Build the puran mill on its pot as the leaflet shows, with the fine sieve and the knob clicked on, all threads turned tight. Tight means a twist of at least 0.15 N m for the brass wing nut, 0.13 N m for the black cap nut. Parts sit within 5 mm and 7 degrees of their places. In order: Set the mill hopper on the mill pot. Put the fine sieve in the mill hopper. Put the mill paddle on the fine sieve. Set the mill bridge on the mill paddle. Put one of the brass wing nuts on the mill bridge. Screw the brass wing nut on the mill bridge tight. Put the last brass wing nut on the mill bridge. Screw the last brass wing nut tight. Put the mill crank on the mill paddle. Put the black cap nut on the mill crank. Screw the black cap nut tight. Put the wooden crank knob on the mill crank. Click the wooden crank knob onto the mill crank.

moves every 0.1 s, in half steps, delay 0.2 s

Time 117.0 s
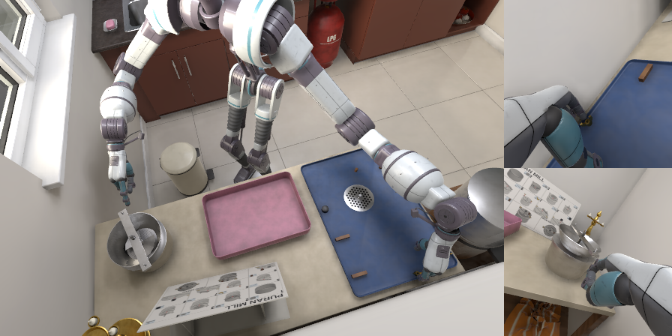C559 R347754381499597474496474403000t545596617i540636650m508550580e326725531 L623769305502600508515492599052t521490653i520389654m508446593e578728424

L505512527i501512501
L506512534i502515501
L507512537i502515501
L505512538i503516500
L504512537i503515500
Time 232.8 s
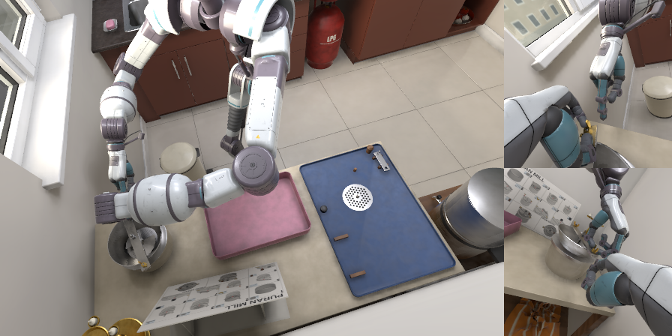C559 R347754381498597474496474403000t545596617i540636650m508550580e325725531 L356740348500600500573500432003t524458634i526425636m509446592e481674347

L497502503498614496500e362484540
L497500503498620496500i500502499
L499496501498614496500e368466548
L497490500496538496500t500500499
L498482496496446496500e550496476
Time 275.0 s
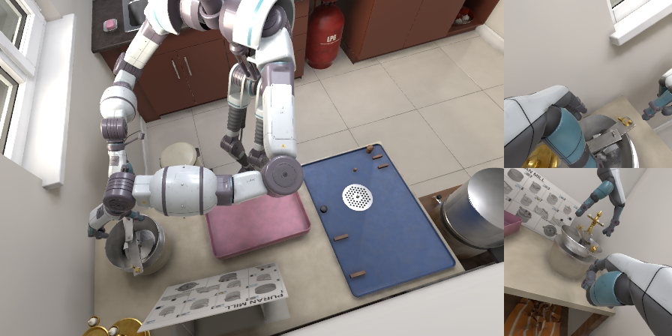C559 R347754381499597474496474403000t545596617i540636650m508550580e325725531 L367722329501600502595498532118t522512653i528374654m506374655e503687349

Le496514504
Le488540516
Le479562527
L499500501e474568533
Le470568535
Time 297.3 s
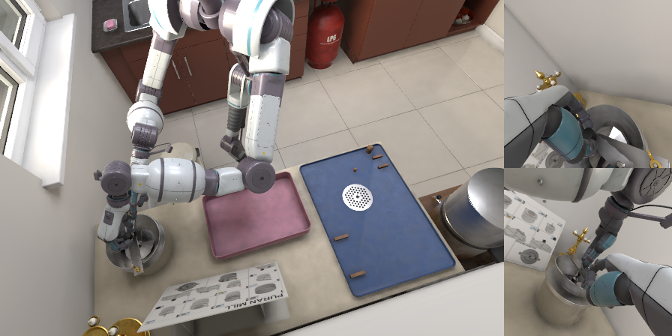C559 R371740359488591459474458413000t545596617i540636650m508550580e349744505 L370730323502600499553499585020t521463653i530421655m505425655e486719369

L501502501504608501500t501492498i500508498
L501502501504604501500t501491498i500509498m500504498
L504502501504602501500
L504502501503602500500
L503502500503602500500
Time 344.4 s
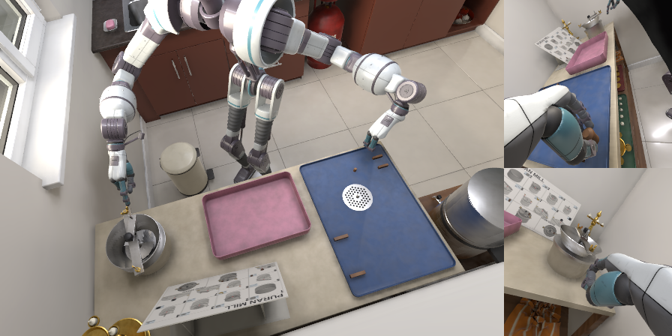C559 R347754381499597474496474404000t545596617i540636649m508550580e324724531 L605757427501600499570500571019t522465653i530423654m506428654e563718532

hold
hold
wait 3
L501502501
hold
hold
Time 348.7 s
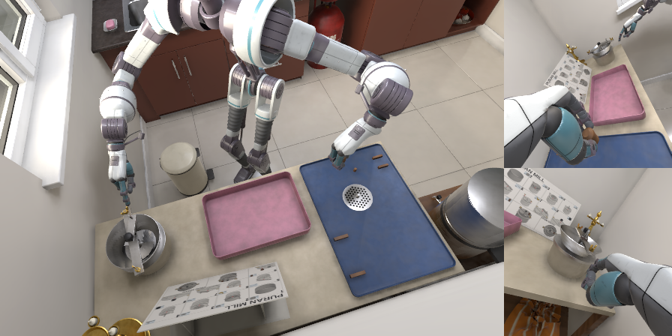C559 R347754381499597474496474404000t545596617i540636649m508550580e324724531 L548708373502600500579498561019t521464653i530423655m505428654e600710480

L398482439499506501500
L397484440
L395484444499506501500
L393486447
L393488450497506503500
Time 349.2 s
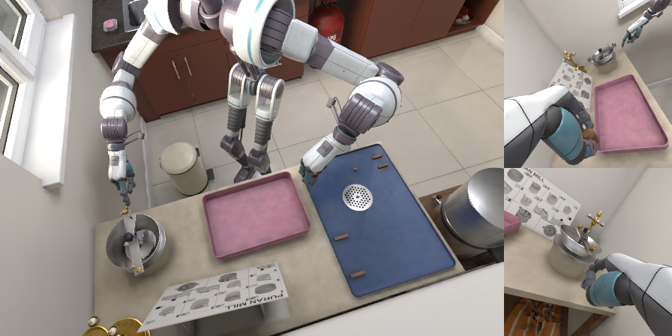C559 R347754381499597474496474404000t545596617i540636649m508550580e324724531 L525704360502600501581498558019t521464653i530423655m505428654e606702451

L391490452
L390490456499506501500
L389490457499506501500
L386490460499506501500
L386492463497504503500e486388387
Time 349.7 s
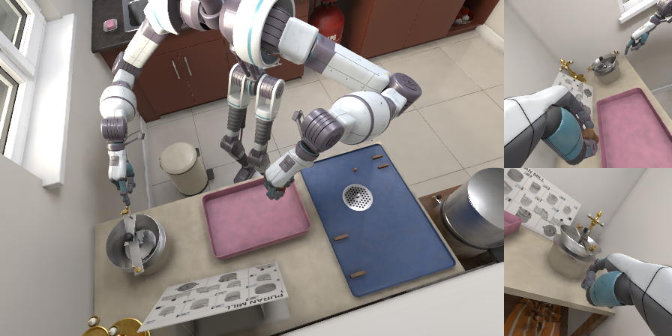C559 R347754381499597474496474404000t545596617i540636649m508550580e324724531 L498701348502600501584498554019t521464653i530423655m505428654e606687421

L392494469497504503500
L398496474499506501500
L402496475
L406496477497504503500
L405496478497504503500e437358418
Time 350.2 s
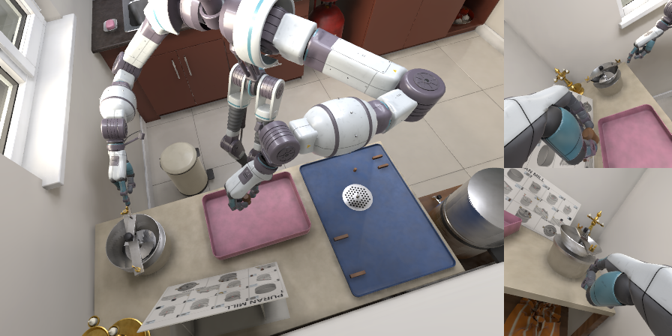C559 R347754381499597474496474404000t545596617i540636649m508550580e324724531 L468700340503600500586498550019t521464653i530423655m505428654e599653392

R500500500e496494499 L401496483497504503500e419370420
L394498484499504501500e400382419
L386498486500506503500
L382502484500506503500
L380502490499506501500
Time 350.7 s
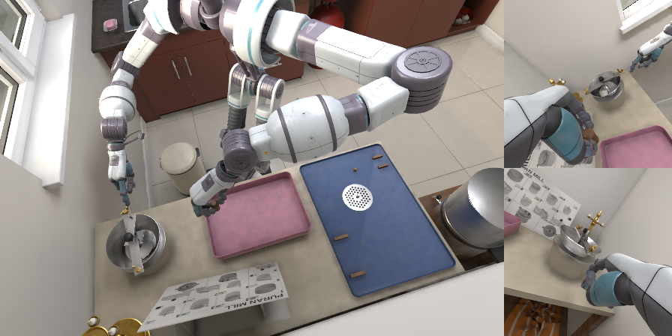C559 R347754381499597474496474404000t545596617i540636649m508550580e324723531 L445700336502600500588498547019t521464653i530423655m505428654e577620372

L380502493499506501500
L378502497e373458448
L380504499499504501500
L380508501497506503500
L380510504497506503500
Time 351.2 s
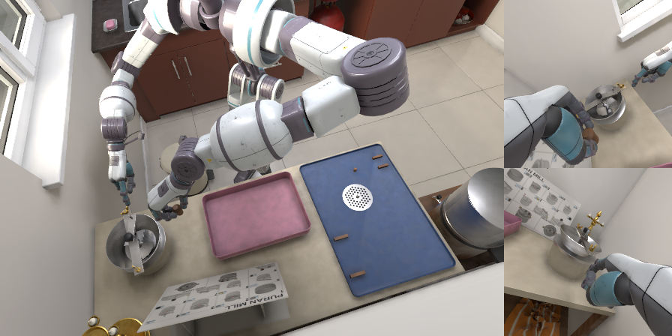C559 R347754381499597474496474404000t545596617i540636649m508550580e324723531 L415701335503600500590497544019t521464653i530423655m505428654e544604357

L380514507499506501500
L380516510499506501500e381504475
Re500500500 L383524513e395538471
L390534514499504501500e398548474
L407548514500504503500e408544481
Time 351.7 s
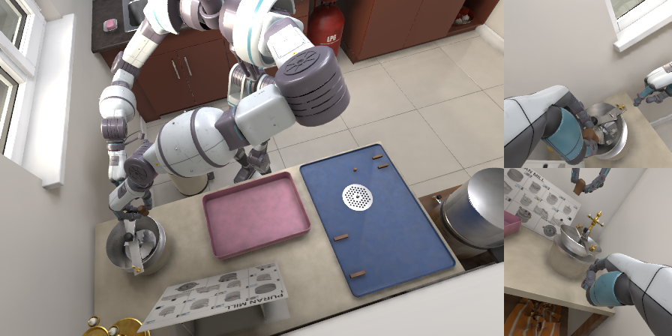C559 R347754381499597474496474404000t545596617i540636649m508550580e324723531 L385705337503600500592498539019t521464653i530423655m505428654e513603349

L425554512e423536488
L456552508
L483540503499502501500
L498518496
L503508497499500501500t501490497i499509497m501502499
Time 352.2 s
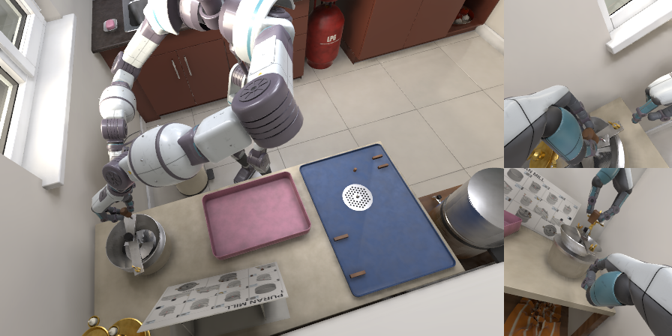C559 R346754381499597474496474404000t545596617i540636649m508550580e324723531 L369717340502600500593498537019t521464653i530423655m505428654e496611346

hold
hold
Lt501489497i500508497
hold
hold
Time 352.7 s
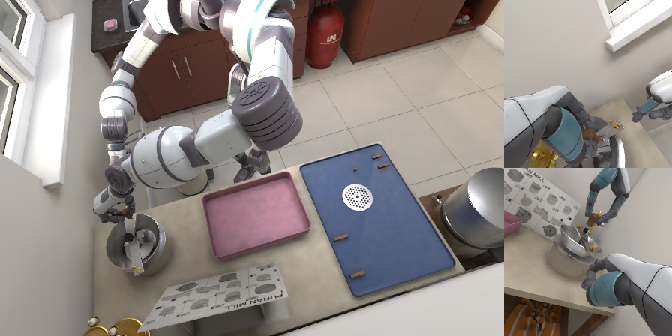C559 R347754381499597474496474404000t545596617i540636649m508550580e324723531 L369718340502600499593499537019t521465653i529424654m506428654e496612346

hold
L501498499
hold
hold
hold
L496504502
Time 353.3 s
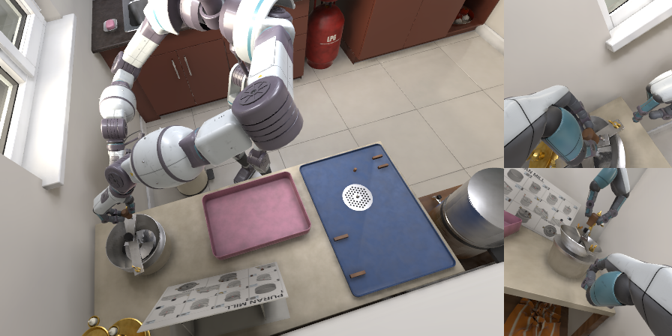C559 R347754381499597474496474404000t545596617i540636649m508550580e324723531 L369718340502600499593499537019t521465653i530423654m506427654e497612346

L492506506500500503500
L489508509
L490508507499500504500
L493504504
hold
hold
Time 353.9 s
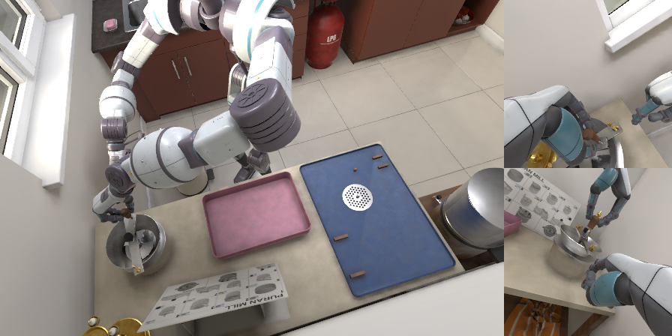C559 R347754381499597474496474404000t545596617i540636649m508550580e324723531 L367719341499600499593501537019t521465653i530423654m506427654e496614346

hold
hold
L501506501501502501500
L501510501504502501500
L503512500
L500510500
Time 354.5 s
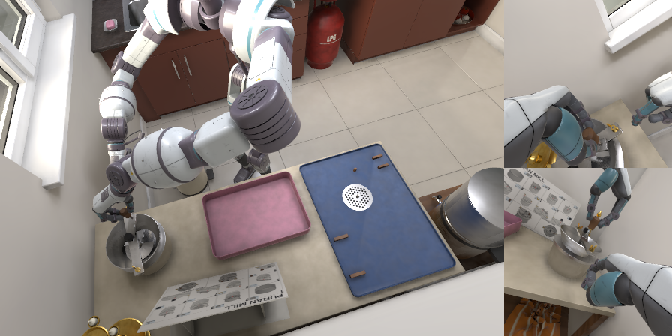C559 R347754381499597474496474404000t545596617i540636649m508550580e324723531 L367720342499600499593502537019t521465653i530423654m506427654e496615345

L500514500
L499518501
L500518500
L500518500
L500516500
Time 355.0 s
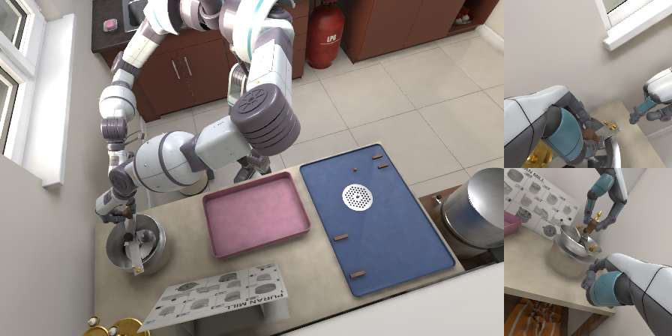C559 R347754381499597474496474404000t545596617i540636649m508550580e324723531 L367724342499600501593501536019t521465653i530423654m506427654e495617345

L500514500
L500508500
L500506500
hold
hold
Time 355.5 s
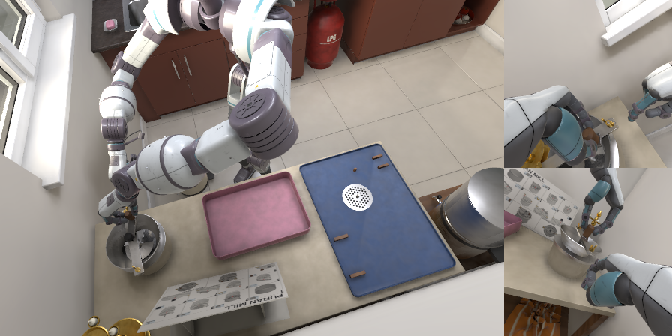C559 R347754381499597474496474404000t545596617i540636649m508550580e324723531 L367727341499600501593501537019t521465653i530423654m506427654e495619344

Lt501491498i500507498
Lt500497500i500502500m500501500
Lt500501500i500499500m500499500
hold
Lt500501500i500499500m500499500
Li500499500m500499500
Lt500502500i500498500m500497500
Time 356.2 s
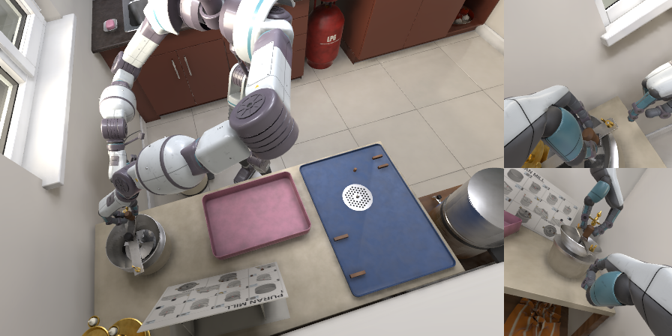C559 R347754381499597474496474404000t545596617i540636649m508550580e324723531 L367727342499600501593501537022t521466653i530422654m506426654e494619344

hold
hold
Lt501500500i500499500m500496500
Lt500499500i500498500m500494500
L500492500t500498500e506502500
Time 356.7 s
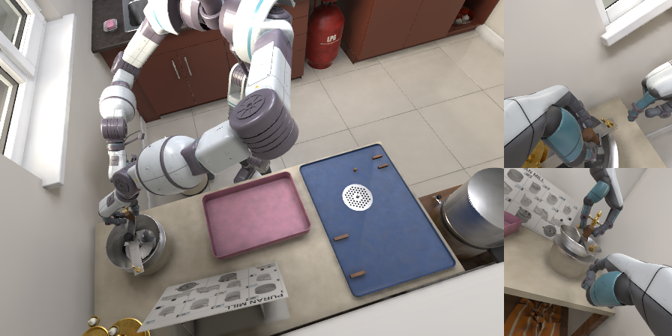C559 R347754381499597474496474404000t545596617i540636649m508550580e324723531 L367727342499600501593501537028t521468653i530419654m506422654e495619344

L500482500e504494501
L499470499499500499500e506486503
L501468499
L501466496500500497500
L504476493
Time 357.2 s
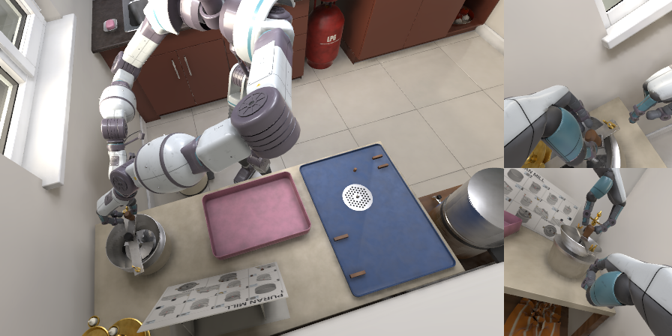C559 R347754381499597474496474404000t545596617i540636649m508550580e324723531 L367722341499600500593501537029t521467653i530418654m506418654e496617345

L503490494
hold
hold
hold
Lt500499500i500501500m500502500
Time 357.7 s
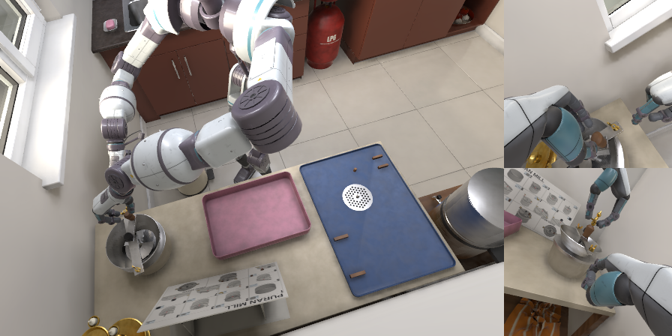C559 R347754381499597474496474404000t545596617i540636649m508550580e324723531 L368719340500600500593500536029t521466653i530418654m506418654e496614345

Lt500496500i500504500m500505500
hold
L500500500t500496500i500504500m500505500
Lt500497500i500504500m500505500
Lt500497500i500504500m500505500
Lt500497500i500504500m500505500
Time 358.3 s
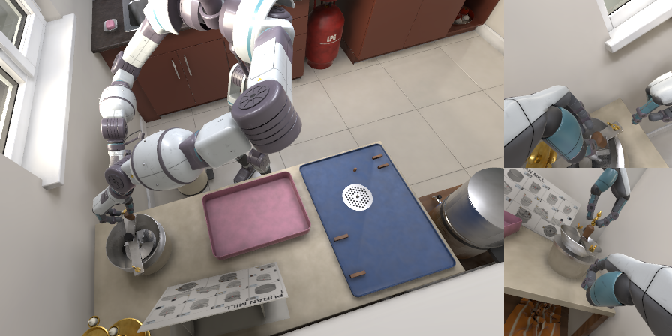C559 R347754381499597474496474404000t545596617i540636649m508550580e324723531 L368719340500600500593500536018t522462653i530423654m506424655e496614345

Lt500497500i500504500m500505500
Lt500497500i500504500m500505500
Lt500497500i500505500m500505500
Lt500497500i500505500m500505500
Lt500497500i500505500
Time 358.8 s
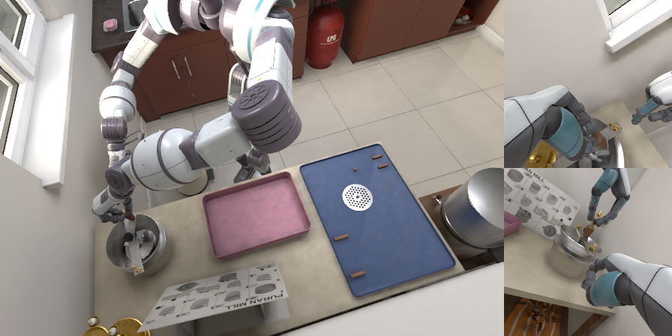C559 R347754381499597474496474404000t545596617i540636649m508550580e324723531 L368719340500600500593500536006t522457653i530429655m506432655e496614345

Lt500496501i500505500
hold
Lt499495500
L500504500t500496498i500503499m500501499
L500510500t501485495i499510496m500505498
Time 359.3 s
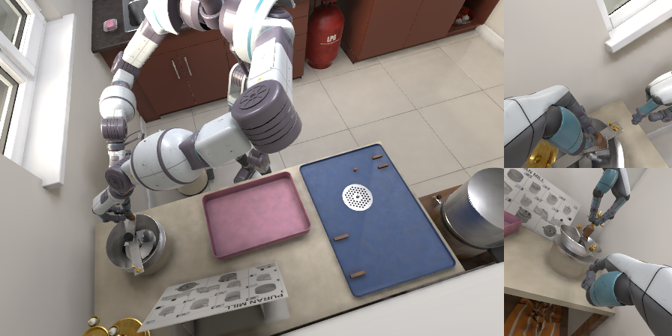C559 R347754381499597474496474404000t545596617i540636649m508550580e324723531 L368719340500600500593500536000t522453654i530435655m506436655e496614345

L500514500t503474489i499518492m500509496
L500514500t502480492i499514494m500506497
L500512500t502489496i499508497m500501499
L500514500t501496498i499506498m501500500
L501518499t501497500i500504499m500499501
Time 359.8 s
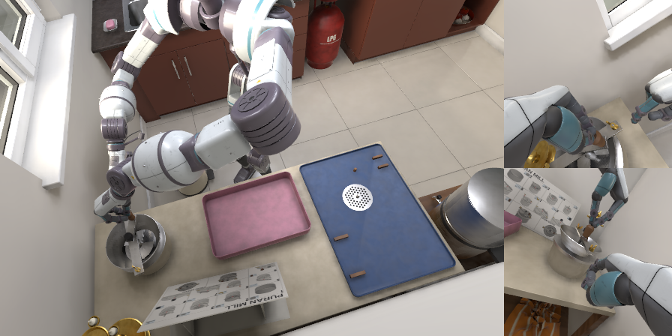C559 R347754381499597474496474404000t545596617i540636649m508550580e324723531 L367721341500600500593500536000t521449652i530436655m506439653e496615345

L501522499
L503526497
L503530497
L504532498
L504534498t501496498
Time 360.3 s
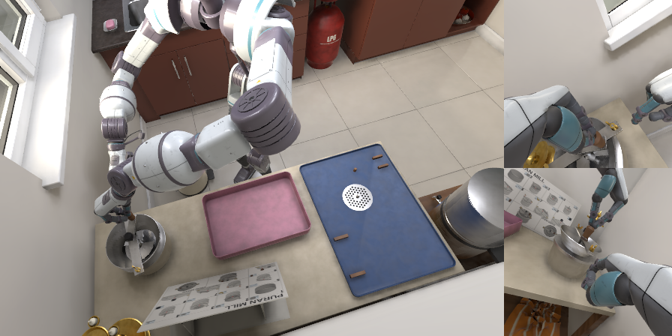C559 R347754381499597474496474404000t545596617i540636649m508550580e324723531 L367722341499600500593501537000t521450653i530437655m506438654e495616345

L504536498
L504538498
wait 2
L506524497t501498500i500499500m500497501e501518496
L506510497t501514501i500485502m500483502e504506498
L504486498t501528501i501470502m500469502
L503462497t501535501i500462501m500467501
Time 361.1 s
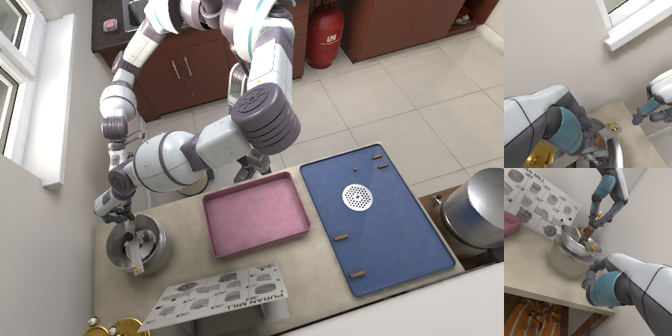C559 R347755381499597474496474404000t545596617i540636649m508550580e324723531 L367722341499600500593501537000t521451653i530438654m506437654e496617345

L501434501i499471499m500479499
L504418504t500512499i499485498m500487498
L514410514e534452513
L529412525i500499500e544454515
L549434544e561460514
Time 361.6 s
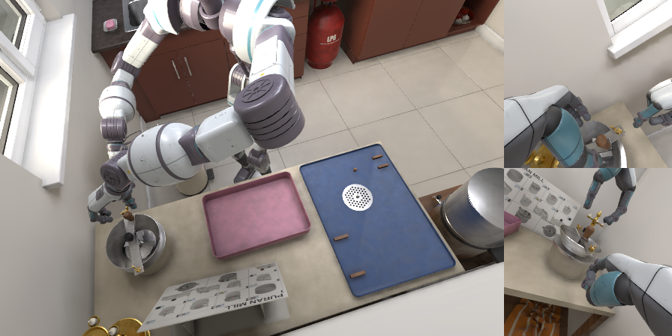C559 R347754380499597474496474404000t545596617i540636649m508550580e324723531 L368708341500600500593500536068t522486654i530397655m505399654e500607347

L567462561e567476511
L574486568
L568492562
L549490544
L529490528
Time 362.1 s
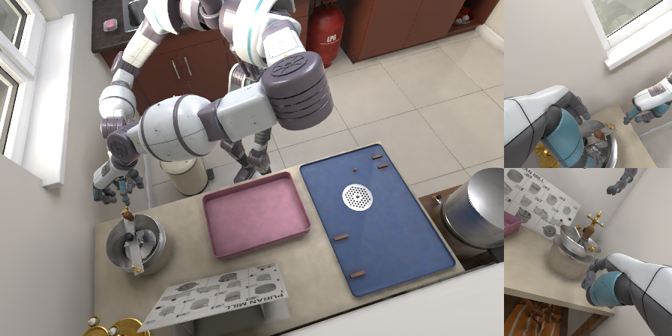C559 R347754381499597474496474404000t545596617i540636649m508550580e324723531 L382696354500600499593500536070t522487653i530397655m505397654e517601351

L512496514
hold
hold
hold
L500500500
